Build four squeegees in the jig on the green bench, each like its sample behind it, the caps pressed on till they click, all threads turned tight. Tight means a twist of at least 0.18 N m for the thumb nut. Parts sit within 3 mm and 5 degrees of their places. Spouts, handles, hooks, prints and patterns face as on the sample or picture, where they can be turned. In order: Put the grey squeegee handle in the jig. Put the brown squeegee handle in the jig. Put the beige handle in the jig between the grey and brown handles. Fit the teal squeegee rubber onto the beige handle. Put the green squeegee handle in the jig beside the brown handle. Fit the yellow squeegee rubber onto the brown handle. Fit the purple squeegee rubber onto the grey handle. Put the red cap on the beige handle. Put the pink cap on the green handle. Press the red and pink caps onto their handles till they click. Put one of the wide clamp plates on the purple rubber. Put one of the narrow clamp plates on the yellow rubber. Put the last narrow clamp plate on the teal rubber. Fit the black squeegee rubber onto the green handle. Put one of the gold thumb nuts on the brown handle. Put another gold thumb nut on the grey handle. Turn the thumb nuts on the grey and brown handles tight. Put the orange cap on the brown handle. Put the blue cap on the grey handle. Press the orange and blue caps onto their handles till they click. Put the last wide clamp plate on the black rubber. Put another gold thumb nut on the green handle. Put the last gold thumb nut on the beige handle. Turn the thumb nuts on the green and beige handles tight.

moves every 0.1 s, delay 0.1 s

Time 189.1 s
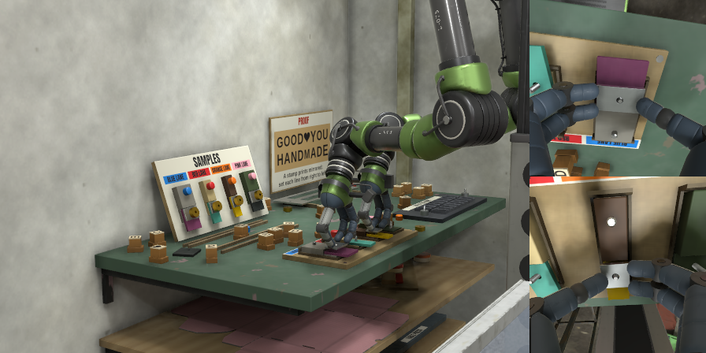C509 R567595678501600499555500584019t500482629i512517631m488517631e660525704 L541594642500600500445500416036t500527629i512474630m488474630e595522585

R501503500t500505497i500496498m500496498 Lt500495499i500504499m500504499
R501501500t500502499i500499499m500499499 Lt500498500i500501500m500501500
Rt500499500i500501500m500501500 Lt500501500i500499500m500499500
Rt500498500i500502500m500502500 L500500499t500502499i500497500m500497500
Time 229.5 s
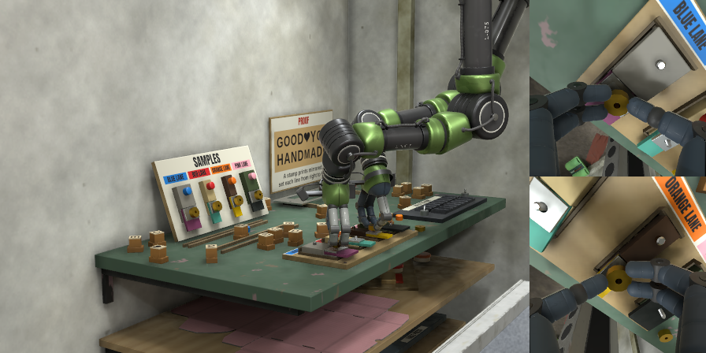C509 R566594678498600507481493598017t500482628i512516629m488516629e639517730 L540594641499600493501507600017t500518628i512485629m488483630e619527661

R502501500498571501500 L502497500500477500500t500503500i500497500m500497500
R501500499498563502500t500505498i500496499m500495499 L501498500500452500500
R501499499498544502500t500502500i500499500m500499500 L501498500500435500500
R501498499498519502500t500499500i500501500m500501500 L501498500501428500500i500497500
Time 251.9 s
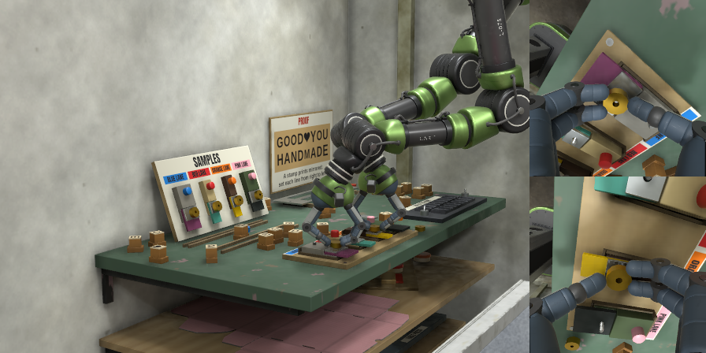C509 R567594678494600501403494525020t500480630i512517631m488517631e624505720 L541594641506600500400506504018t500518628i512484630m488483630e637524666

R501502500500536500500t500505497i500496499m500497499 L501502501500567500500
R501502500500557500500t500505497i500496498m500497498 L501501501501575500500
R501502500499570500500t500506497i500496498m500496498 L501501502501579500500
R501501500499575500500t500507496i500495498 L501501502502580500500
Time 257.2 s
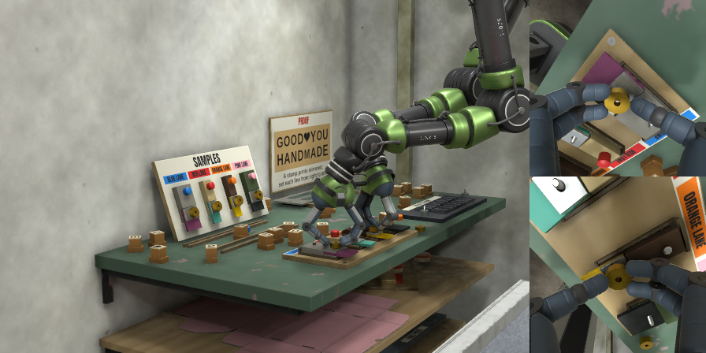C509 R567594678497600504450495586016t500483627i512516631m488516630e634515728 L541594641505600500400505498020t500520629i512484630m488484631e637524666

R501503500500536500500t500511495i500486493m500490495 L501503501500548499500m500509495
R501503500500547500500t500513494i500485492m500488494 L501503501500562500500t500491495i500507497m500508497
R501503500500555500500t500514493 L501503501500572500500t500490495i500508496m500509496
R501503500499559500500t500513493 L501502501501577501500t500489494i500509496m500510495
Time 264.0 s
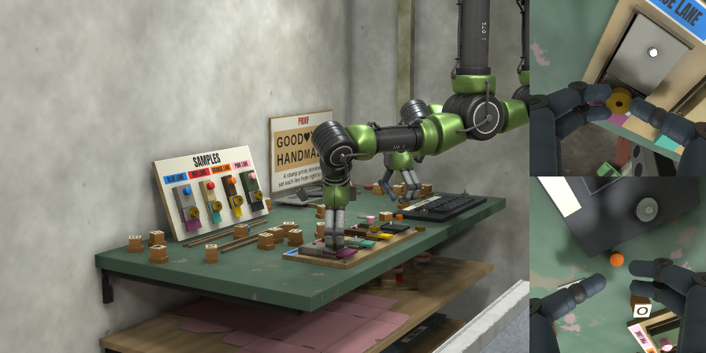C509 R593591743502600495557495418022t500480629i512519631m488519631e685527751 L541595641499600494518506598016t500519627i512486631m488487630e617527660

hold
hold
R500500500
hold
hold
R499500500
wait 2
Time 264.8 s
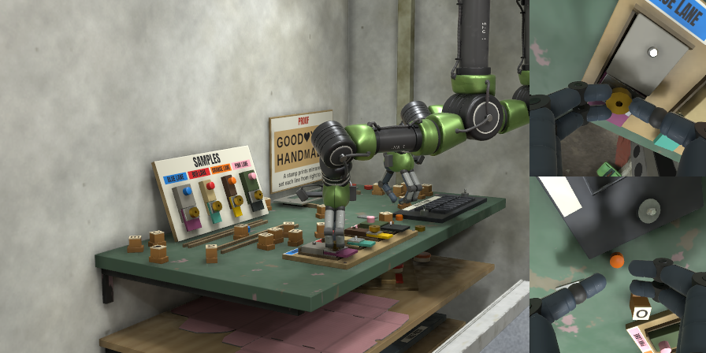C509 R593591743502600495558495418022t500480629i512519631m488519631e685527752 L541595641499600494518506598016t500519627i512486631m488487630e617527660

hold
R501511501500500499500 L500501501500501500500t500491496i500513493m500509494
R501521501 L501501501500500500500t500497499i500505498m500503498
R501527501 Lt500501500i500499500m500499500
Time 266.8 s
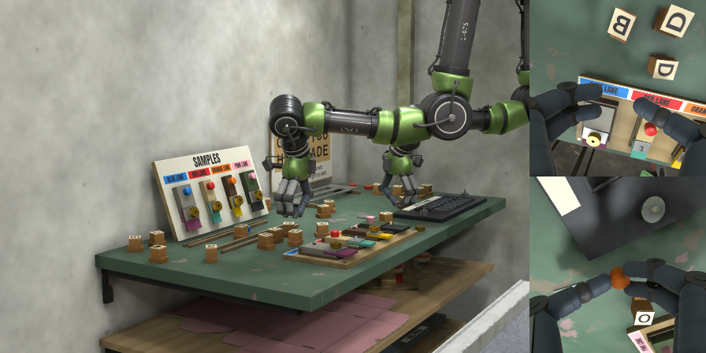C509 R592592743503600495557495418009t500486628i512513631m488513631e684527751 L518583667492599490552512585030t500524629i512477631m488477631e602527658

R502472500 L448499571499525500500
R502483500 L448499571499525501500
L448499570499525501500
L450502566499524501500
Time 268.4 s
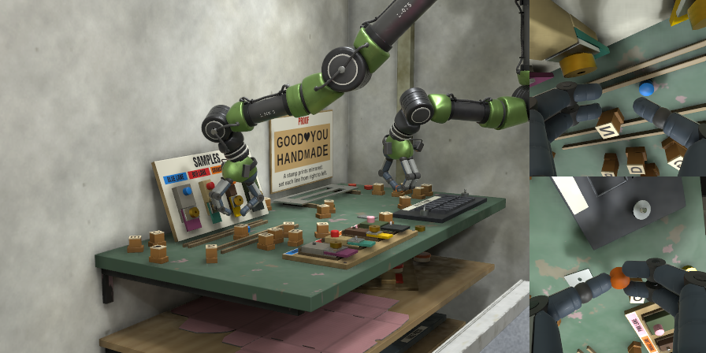C509 R593583743503600495557494418010t500486629i512513630m488513631e685527752 L484592712486599492588516544030t500524629i512477631m488477631e552501681

L503517503
L502513501
L502509500e478469509
Le487482505
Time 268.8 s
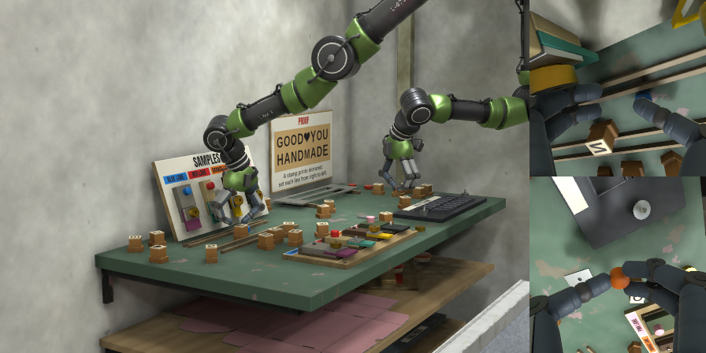C509 R593583743503600495557494418010t500486629i512513630m488513631e685527752 L485598713486599493588515545030t500524629i512477631m488477631e546495683

L504501499
L505501499t500501501e510512497
L507501498t500502502e517521495
L509501497e523527493
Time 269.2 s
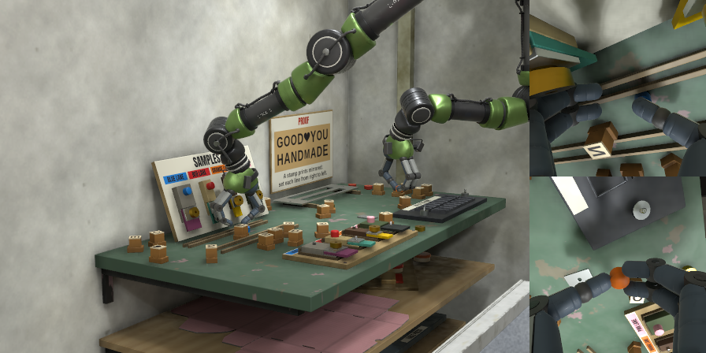C509 R593583743503600495557494418010t500486629i512513630m488513631e685527752 L485599713486599493588515545029t500523628i512477631m488477631e544491684

L513501496e526529491
L513500496t500503502e524525492
L512500497t500504503e519519494
L509500498e512511497
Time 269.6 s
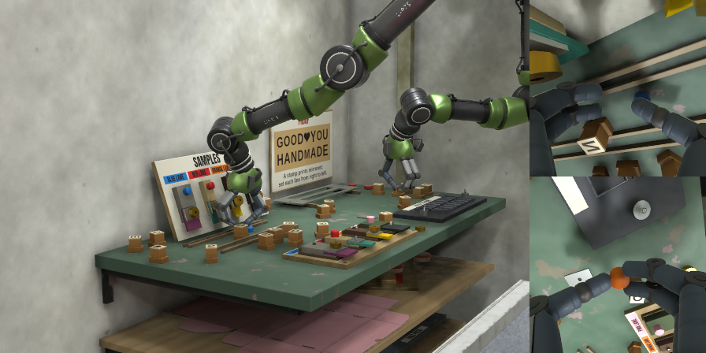C509 R593583743503600495557494418010t500486629i512513630m488513631e685527752 L487599712486599494588515545029t500522629i512477631m488477631e551500682

hold
L504499499t500504502
L503496499t500504502
L503490499500498500500
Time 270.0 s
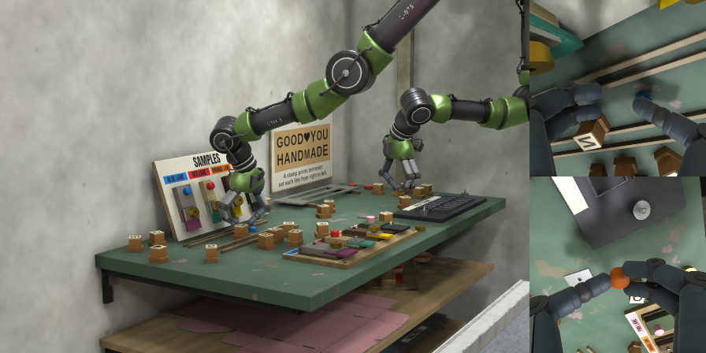C509 R593583743503600495557494418010t500486629i512513630m488513631e685527752 L489598712486599493588515545030t500524630i512477631m488477631e554503681

L504484500501493499500t500497500i500504500m500504500
L509481501503478497500t500496498i500501500m500501500
L514481503504465495500t500493497i500503499m500503499
L517486503505462494500t500498499i500501500m500501500
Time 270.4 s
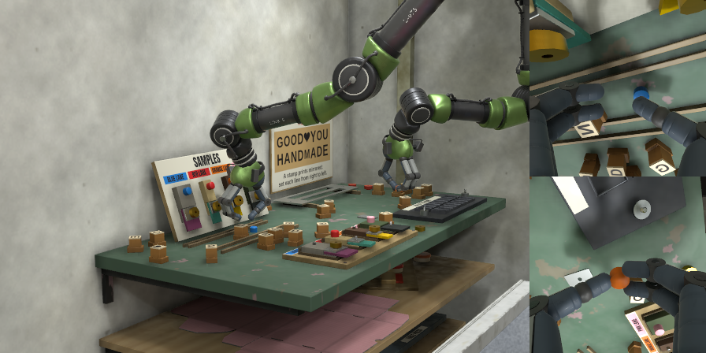C509 R593583743503600495557494418010t500486629i512513630m488513631e685527752 L490594712489599493582513556027t500523630i512479631m488479631e558507679

L515490504505467495500t500497498i500502499m500502499
L510495503504479496500t500499500i500501500m500501500
L506498502502489498500t500497499i500502499m500502499
Lt500500501i500500501m500500501
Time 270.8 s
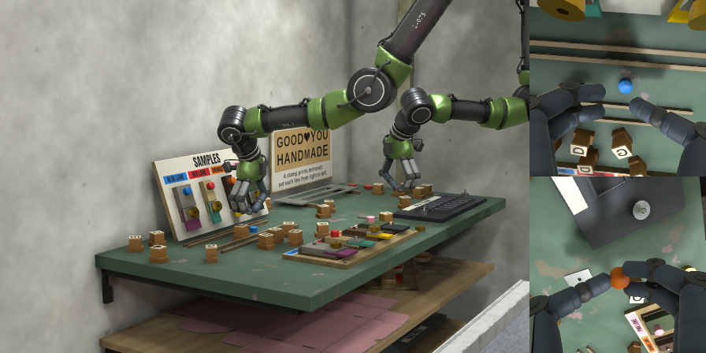C509 R593583743503600495557494418010t500486629i512513630m488513631e685527752 L494591713497600496559505581023t500520628i512480630m488480630e565512675

Lt500498500i500502500m500502500
L501499500t500501501i500500501m500500501
Lt500501501
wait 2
L501498500
hold
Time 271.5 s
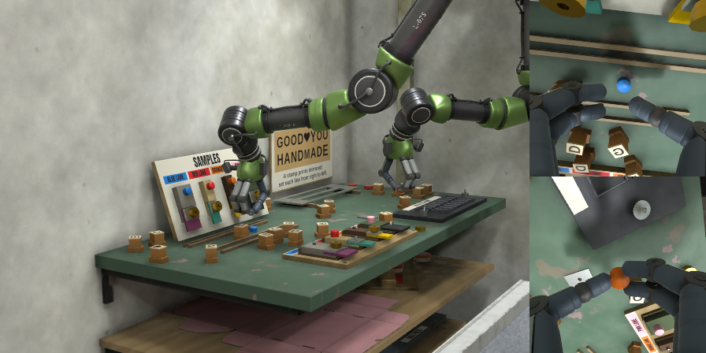C509 R593583743503600495557494418010t500486629i512513630m488513631e685527752 L495591713497600496557505582022t500520630i512481631m488481631e566513675

hold
L502499500
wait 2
L504510503
L506521505500500501500
L506527505
R500499500500501500500 L504526503
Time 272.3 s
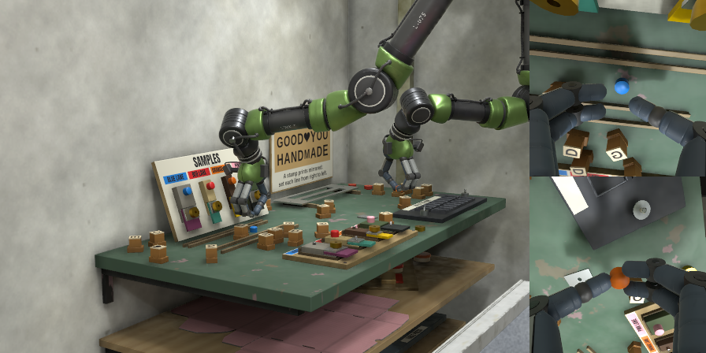C509 R593583743503600495557494418010t500486629i512513630m488513631e685527752 L495594714497600496557505582022t500520630i512481631m488481631e566513675

R498499497500506501500 L502520501
R494499492500512501500 L502514500t500496500i500504500m500504500
R487500484498523503500 L501508500t500495500i500505500m500505500
R480500477497532504500 Lt500495500i500505500m500505500
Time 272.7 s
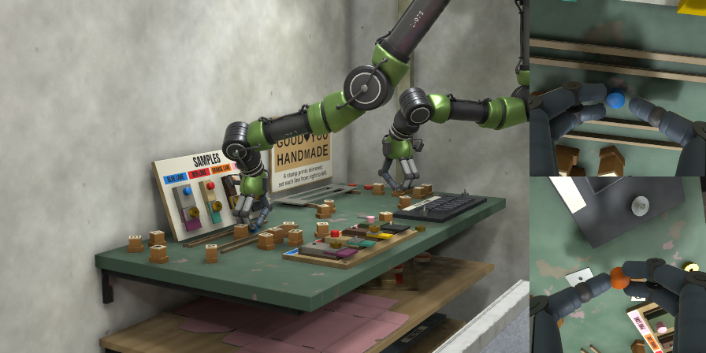C509 R592583742502600495553495415010t500486629i512513630m488513631e684527751 L496601715497600496557505582021t500519630i512481631m488482631e563511676

R472499470494539507500 Lt500495500i500505500m500505500
R466499466492543509500 L501500499t500497500i500505500m500505500
R463499464491545509500 Lt500499499i500501499m500501499
R463499464489546508500 L502499499t500497497i500501498m500502498
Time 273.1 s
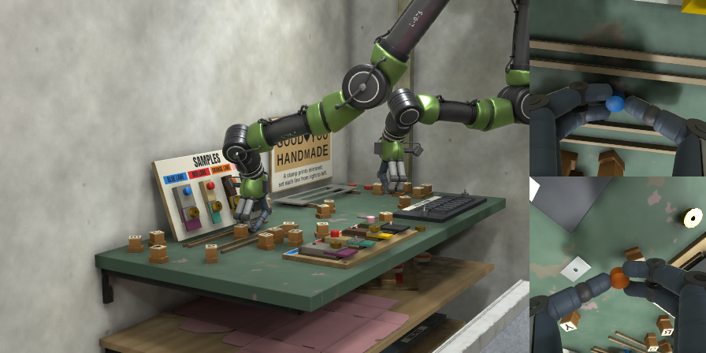C509 R583583733493599491517492402010t500486629i512513630m488513631e672527748 L496602715497600496557505582011t500514630i512487631m488486631e563511676

R466499464488547507500 L502493500t500494496i500503497m500503497
R469499465488547505500 L502484500i500504498m500504498
R472499466487547503500 L502470500500501500500
R474499467487547502500 L501458497500504501500
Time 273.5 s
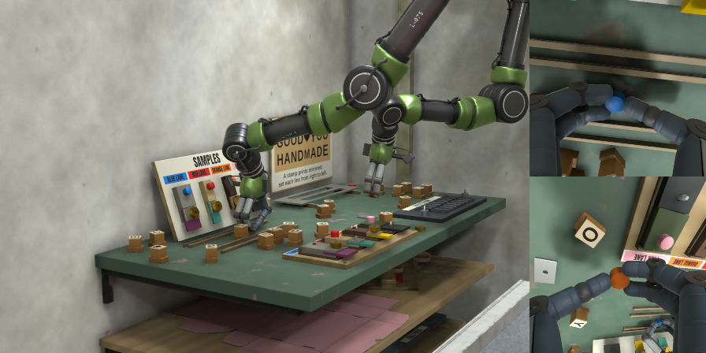C509 R571583722478597486467479408010t500486629i512513630m488513631e659525743 L496601714497600496557505582010t500513628i512487630m488486630e564512676

R477499468487547500500 L499453488500519506500m500505498
R479499470487547499500 L495455477500535513500
R482499471487548497500 L492468465499546519500
R485499472488548496500 L490482456497550522500
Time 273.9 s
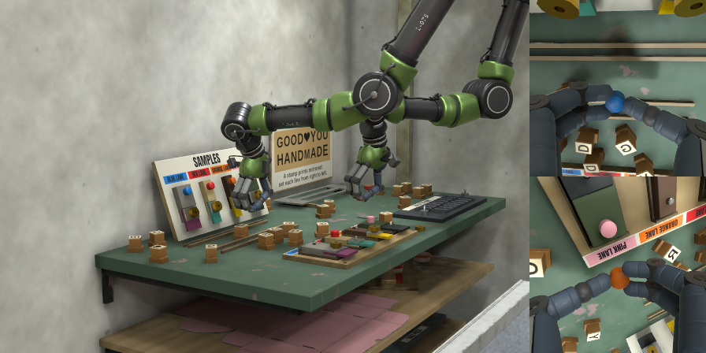C509 R562583711469594486426467441010t500486629i512513630m488513631e647522738 L495587711490599497569509571010t500513628i512487630m488487630e569515673

R488499473489548494500 L498492448493552520500
R491499473490547493500 L508497441489553517500
R494498474491547492500 L519499435485554513500
R497498475492547492500 L527500432483555509500
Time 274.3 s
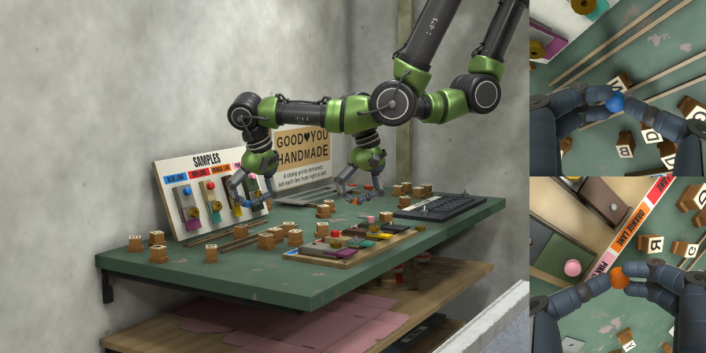C509 R557583702468594492406468491010t500486629i512513630m488513631e639518735 L492583696467594505593531522010t500513628i512487630m488487630e578520668

R501499478494548490500 L536500431482554504500
R505499480496547488500 L544499431482552499500
R507500481499547487500 L552499435484548493500
R507501481500547488500 L558500439487545488500
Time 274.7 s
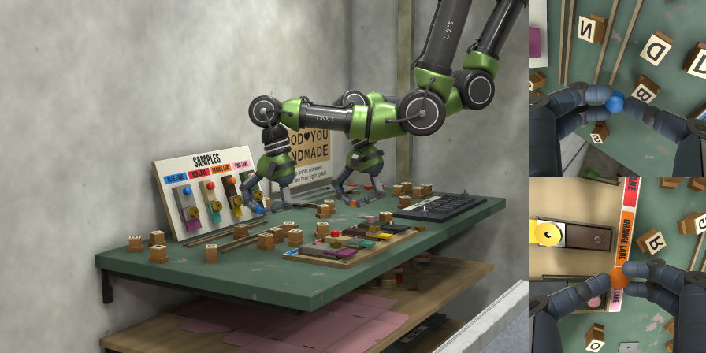C509 R556583694476597500412478543010t500486629i512513630m488513631e634516733 L502583674464593510584536460010t500513628i512487630m488487630e592525662

R505505482501546490500 L562503444490543484500
R503509483501542492500 L561507450492540483500
R502514487501531495500 L548515462495532486500
R502517493501520497500 L532520476497522490500
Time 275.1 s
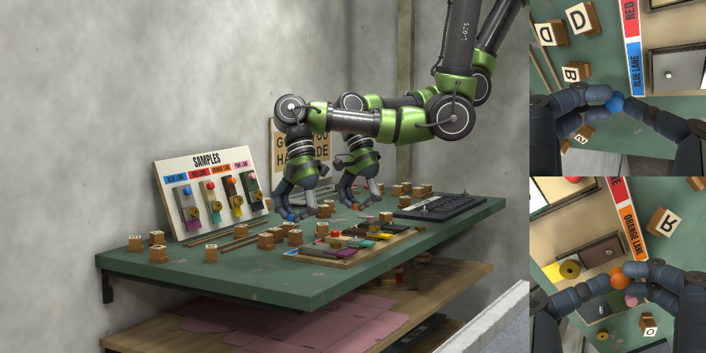C509 R558585688491599509443487581010t500486629i512513630m488513631e632514730 L520584654484598512558519421010t500513628i512487630m488487630e606527659

R501513497 L517517488499512495500
L508510496499506498500
hold
hold
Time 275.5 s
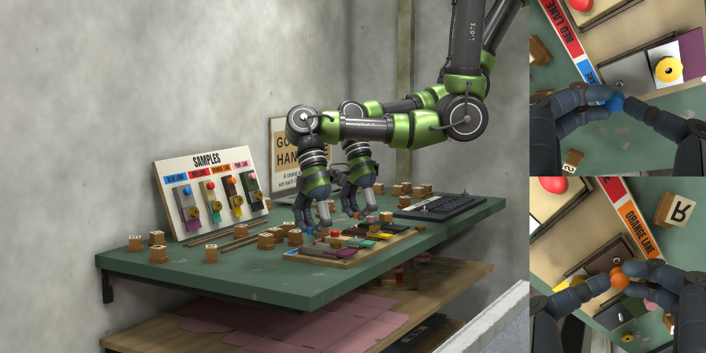C509 R558589686496599512457488590010t500486629i512513630m488513631e630513729 L528589648494599512543513411010t500513628i512487630m488487630e610527659

R502500501500500501500
hold
L501499500
R501499500
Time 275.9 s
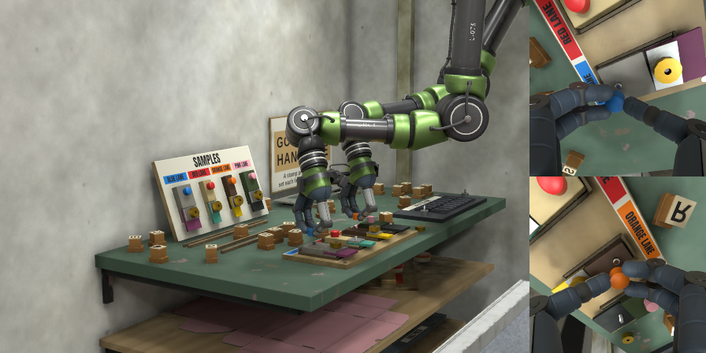C509 R558589686495599512458487590010t500486629i512513630m488513631e631513729 L529589648494599511542513410010t500513628i512487630m488487630e611527659

hold
hold
R502498500
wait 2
R502499500
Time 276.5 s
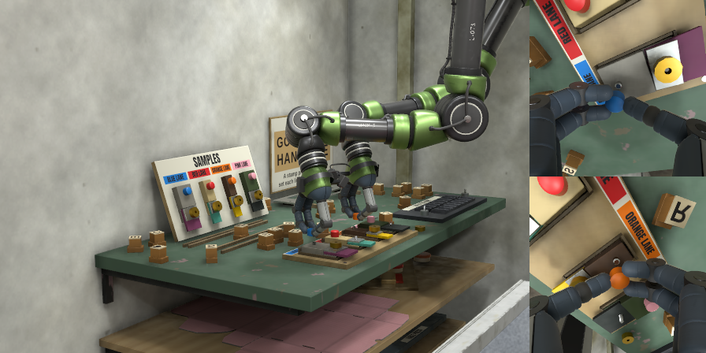C509 R558589686495599512458487590010t500486629i512513630m488513631e631513729 L528589648494599511542513410010t500513628i512487630m488487630e611527659

hold
hold
R498502499 L504501501
R495504499499501500500 L506503503500501499500
R495506499 L506506503
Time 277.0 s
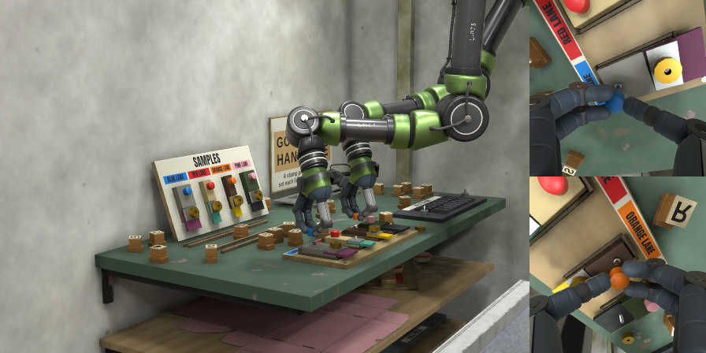C509 R558590686495599512458487590010t500486629i512513630m488513631e631513729 L529590648494599511542513410010t500513628i512487630m488487630e611527659

R498508499 L504508502
R500509500 L503509501
R501509500 L502509500
R501509500 L502508500
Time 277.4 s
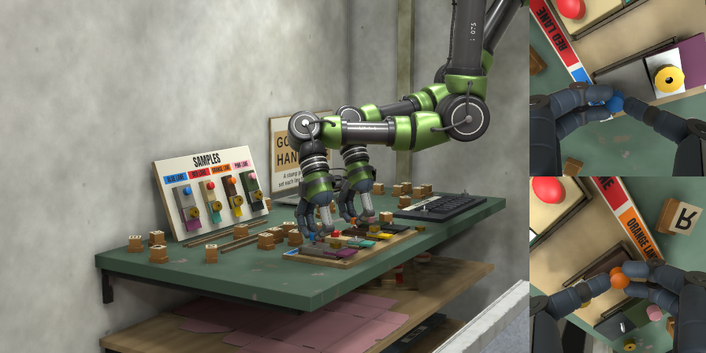C509 R556592686495599511458488590010t500486629i512513630m488513631e628511729 L530592649496599511542512410010t500513628i512487630m488487630e611527659

R501508500t500504498i500496498m500496498 L501507500t500497499m500504498
Rt500501499i500499499m500499499 L501506501t500499500i500501500m500501500
R502503500t500499500i500501500m500501500 Lt500501500i500499500m500499500
Rt500498500i500502500m500502500 Lt500502500i500498500m500498500
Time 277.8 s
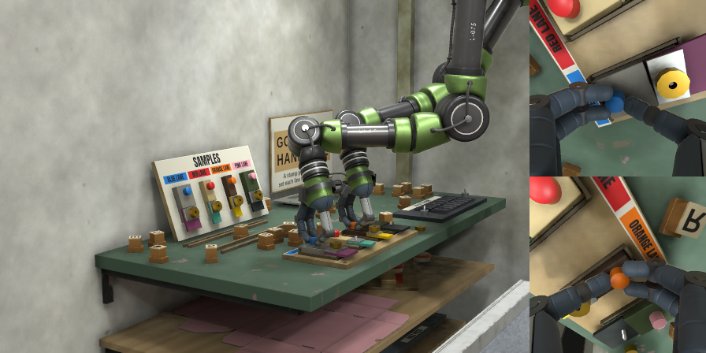C509 R556595686495599511458488590010t500486629i512513630m488513631e627511728 L530595649496599511542512410010t500514629i512487630m488486630e611527659

Rt500496500i500504500m500504500 Lt500504500i500496500m500497500
R501500501 L501500500m500497500
R501498501t500496501i500503500m500503500 L501498500499500500500
R500493502497500499500t500496501 L501492502497500499500t500503501
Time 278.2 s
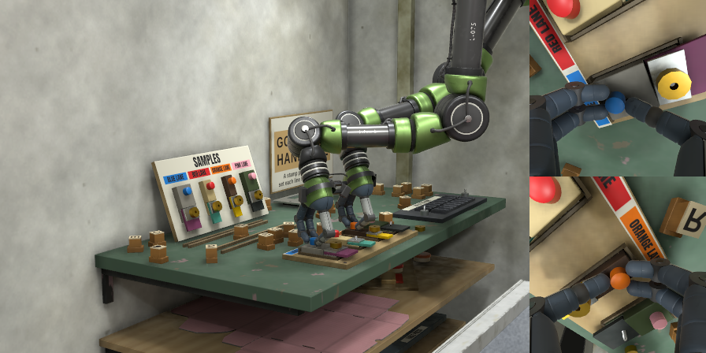C509 R556595686495599511458488590016t500483628i512517630m488516631e627511728 L530595649496599511541512410016t500516628i512483630m488483630e611527659

R500488502495500498500t500502502i500496500m500495500 L501487504495500498500t500498502i500504500m500504500
R500487502t500504501m500495500 L500486504i500505500m500505500
R501489501i500495500m500495500 L501489502t500496501m500505500
Rt500505500i500495500m500495500 Lt500501500i500505500m500505500
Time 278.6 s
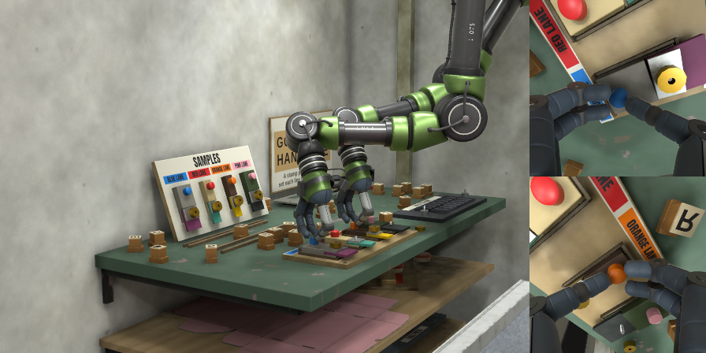C509 R556592686497600507458493591013t500484630i512514630m488513631e628511729 L530592650497600507542508409012t500515630i512486630m488486631e610527659

R501496500t500505500i500495500m500495500 Li500505500m500505500
Rt500505500i500495500m500495500 Lt500502500i500505500m500505500
Rt500505500i500495500m500495500 L501499500i500505500m500505500
R501500500t500505500i500495500m500495500 L501500500i500505500m500505500
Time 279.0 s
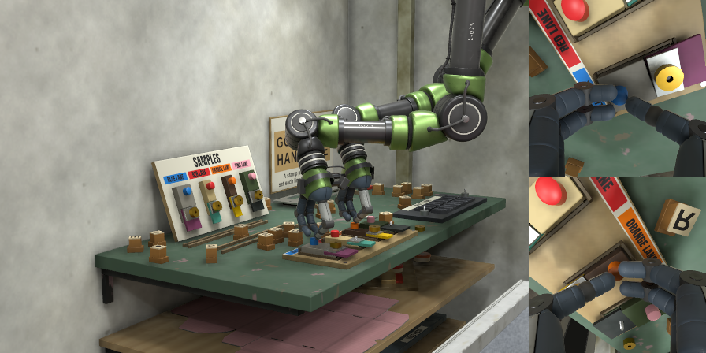C509 R556591686497600506458493591002t500490630i512509631m488508631e628511730 L530591650497600507542507409008t500516630i512491630m488492631e610527659

R501501501t500501499i500499499m500499499 L501501501t500498499i500500499m500501499
R502505501t500503498i500498499m500497499 L501505501t500495498i500501499m500501499
R502508501t500505497i500496498m500496498 L501508501t500495500i500502500m500501500
R502511501t500506497i500495498m500495498 L501511501t500496501
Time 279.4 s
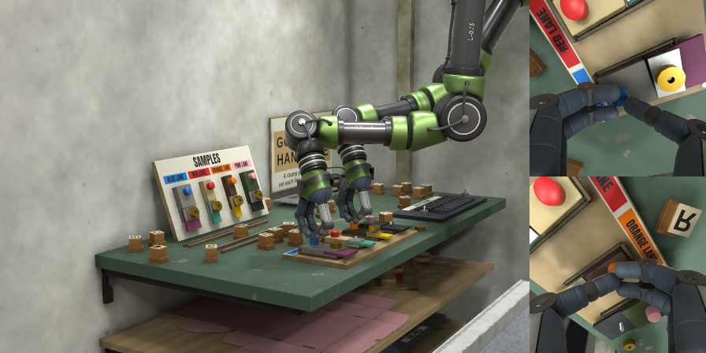C509 R556592686497600506458493591000t500494628i512506630m488505630e628511730 L530592650497600507542507409003t500513629i512494630m488494630e610527659

R501514502m500496498 L501512501t500501500i500499500m500499501
R501515503 L500514502t500498498i500499500m500500501
R501516503 L500515502
R501516504 L500515502
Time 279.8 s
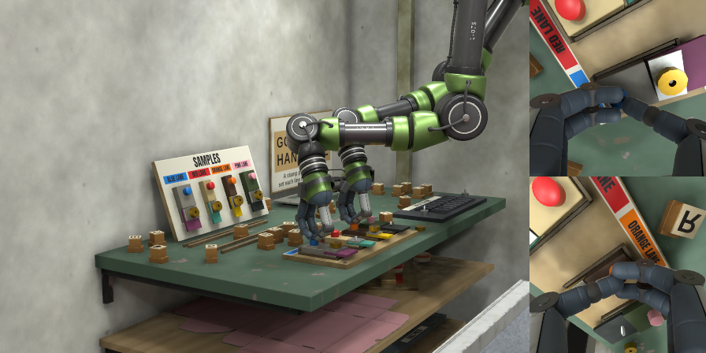C509 R556593686496600506458493591000t500497625i512504629m488503628e626510729 L530593650496600506542507409000t500513628i512496628m488497627e609527659

R501514503i500498500 L500513502t500498500m500499503
R502506502t500497503i500502501m500502502 L500505501t500500501i500495503m500495504
R502498502t500489504i500510502m500510503 L501497500t500504502i500489504m500489505
R502495501t500484505i500515503m500515504 L501494500t500507503i500485504m500485505
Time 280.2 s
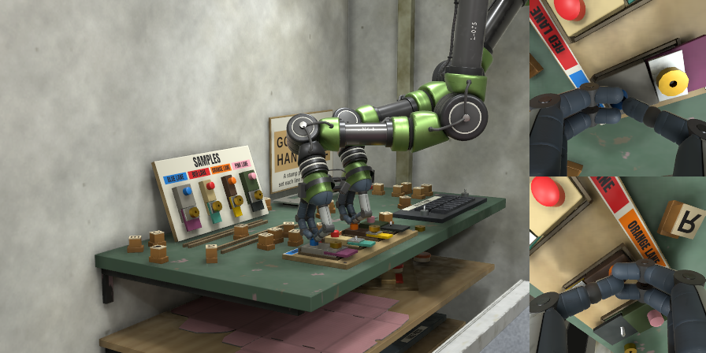C509 R556593686496600506458493591000t500497625i512504628m488503627e626510729 L530593650496600506542507409000t500513627i512496627m488496626e609527659

R502494501t500483505i500514502m500516503 L500493500i500485503m500484504
Rt500484504i500509501m500512501 L501494501t500505501i500489502m500487503
R504498500t500492502m500505500 L503496500t500502500i500496500m500495501
R504501499502500501500t500499500i500501500m500501500 L504501498502500501500m500499500
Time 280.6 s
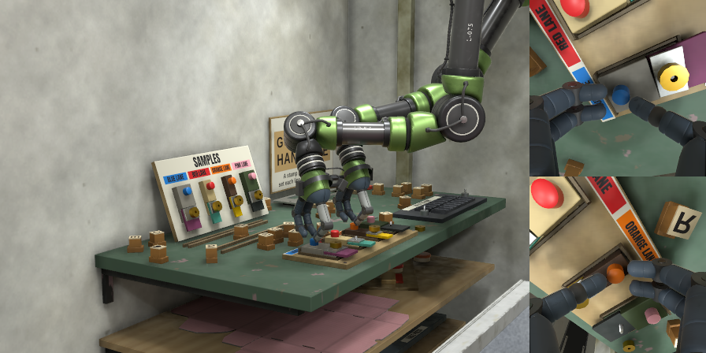C509 R555592686497600506458493591023t500479629i512518630m488520630e627511730 L529592650497600507542507409023t500520630i512480631m488480631e610528659

R504505498504500502500t500505500i500496500m500496500 L503505497504500503500t500495500i500505500m500504500
R502508498504500502500i500495500m500495500 L502508497504500502500m500505500
R502509499t500505500i500495500m500495500 L501509498t500495500i500505500m500505500
Rt500505500i500495500m500495500 Lt500495500i500505500m500505500
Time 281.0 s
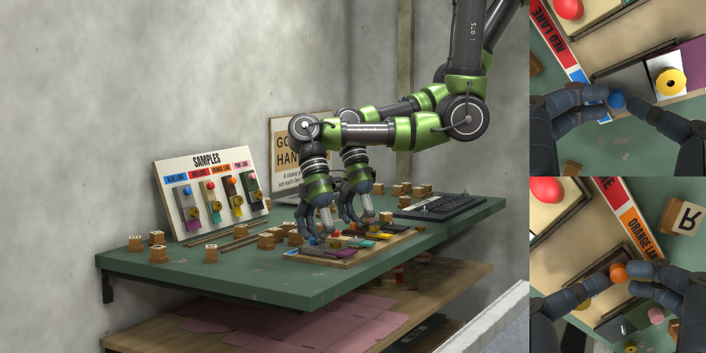C509 R556593686496599510458489590017t500482630i512516631m488517630e628511729 L530594649496599510542511410016t500516630i512484631m488483631e611527659

Rt500505500i500495500m500495500 Lt500495500i500505500m500505500
R502501501t500505500i500501500m500495500 Lt500499500i500501500m500501500
Rt500501499i500499500m500500499 Lt500498498i500502499m500501499
R502498500t500503497i500497498m500499498 L502498500t500496497i500503498m500503498
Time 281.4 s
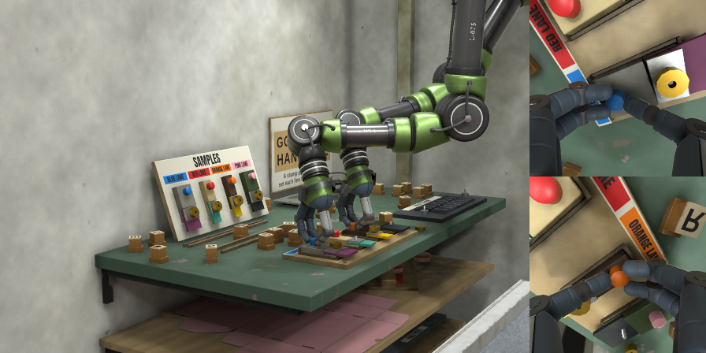C509 R556594686495599510458489590011t500486630i512514631m488513631e627511728 L530595649496599511541511410011t500514630i512486631m488486631e611527659

R501496501t500505496i500494498m500497498 L501496500t500494496i500505497m500504497
Ri500495498 L501495501
Lt500494497m500504498
hold
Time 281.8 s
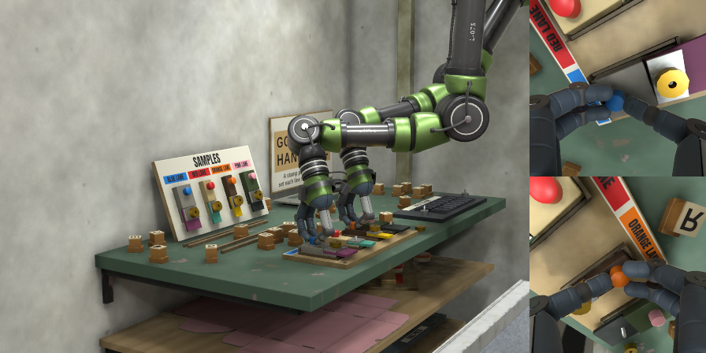C509 R556594686495599510458489590010t500486629i512513630m488513630e628511729 L530594649496599511542511410010t500513629i512487630m488487630e611527659

R502498500
L501498500
hold
R501499500t500503499i500497499m500498499
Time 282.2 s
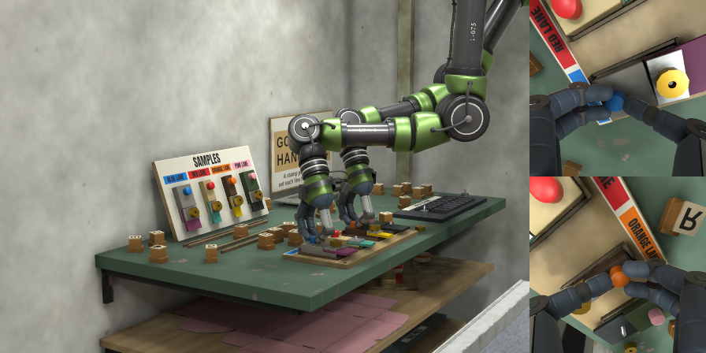C509 R556593686495599510458489590010t500486629i512513630m488513630e628511729 L530594649496599511541511410010t500513629i512487630m488487630e611527659

R501501500
R501504500
R502505500t500502498i500498499m500499499 L501501500
R502503500t500500499i500499500m500499500 L501504500
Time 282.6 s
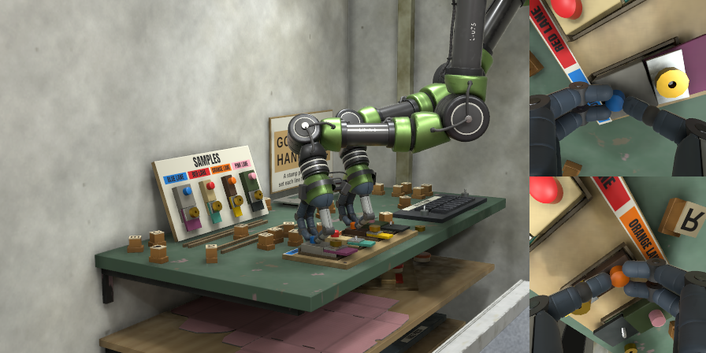C509 R556594686495599510458489590010t500486629i512513630m488513630e628511728 L530594649496599511541512410010t500513629i512487630m488487630e611527659

Rt500498500i500501500m500502500 L502505500t500497498i500502499m500502499
R502500500t500497500i500503500m500503500 L502503501t500499500i500501500m500500501
R502496500t500496500i500504500m500504500 Lt500502500i500498500m500498500
R502489500 L502499501t500503500i500497500m500497500
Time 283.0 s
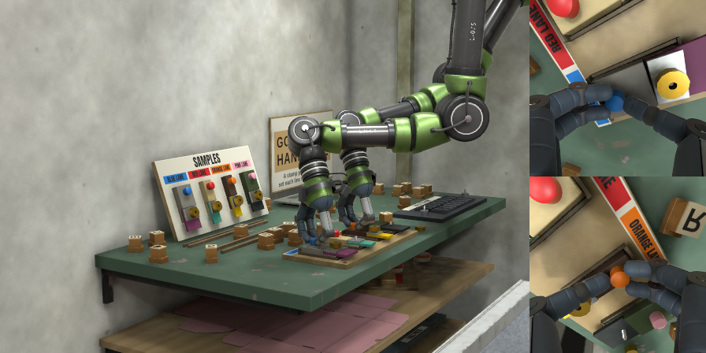C509 R556595686495599510458489590014t500484629i512515630m488515630e627511728 L530595649496599511541512410011t500514629i512486630m488486631e611527659

R501479504500503500500t500494500i500507500m500507500 L502495500t500504500i500496500m500496500
R500469511500510500500 L501487500m500497500
R499468527500518500500 L503477506500507500500t500508500i500493500m500493500
R498475548499525500500 L507467516500519500500t500515500i500485500m500485500
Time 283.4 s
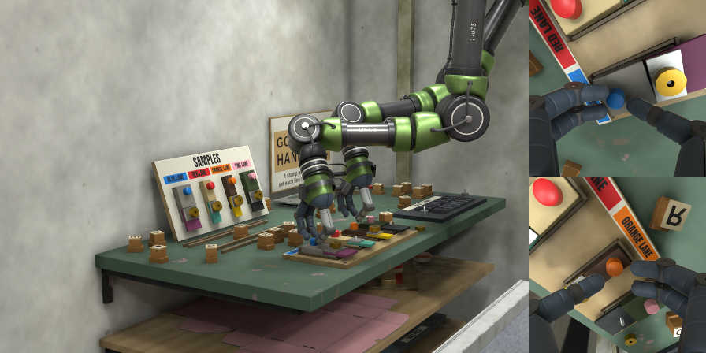C509 R556588687496599510464489593027t500478629i512521631m488521630e630513730 L530593649496599511541512410019t500518629i512482630m488482630e611527659

R497484566499531500500 L515467534499534500500t500516502i500485502m500485502
R496492577499534500500 L524475554498547500500t500511502
R495496581499535500500 L531486571498555500500
R495499583499536500500 L534494580498559501500
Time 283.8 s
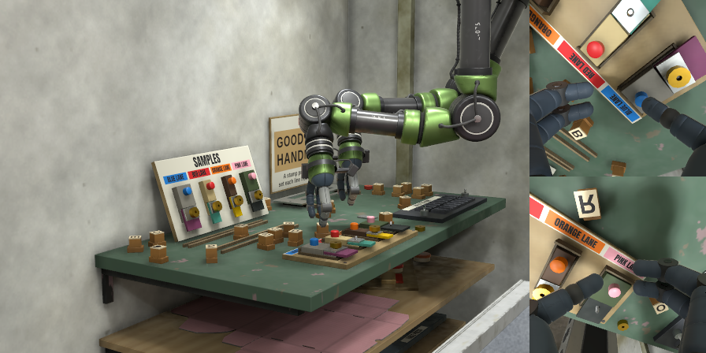C509 R555583708500600510497490599029t500477629i512523631m488522630e637518739 L535583661500599510504510401049t500534631i512468632m488468632e618527658

R495500583499536500500 L535498583498561501500
R495500583499536500500 L536499584499562501500
R495500583499536501500 L537500585499562501500
R494499584499536501500 L537500585500562501500
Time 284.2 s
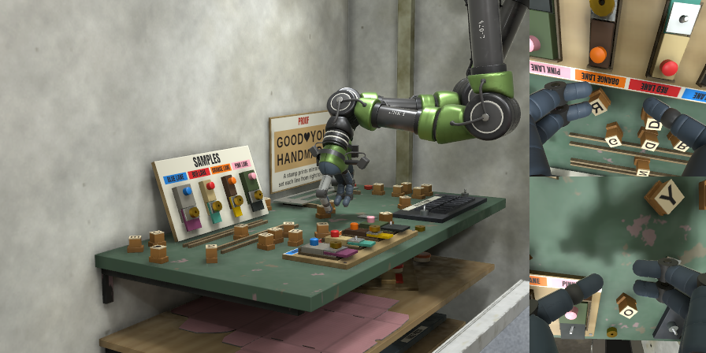C509 R553583735504600507536492593029t500477629i512523631m488522630e643521748 L546583687505600505441507420051t500534631i512467632m488467632e626526652

R495500584499536501500 L537500586500562502500
R495500584500536501500 L537499586501562502500
R496503582500536501500 L538499587501562502500
R496507579500535502500 L538500586501562502500
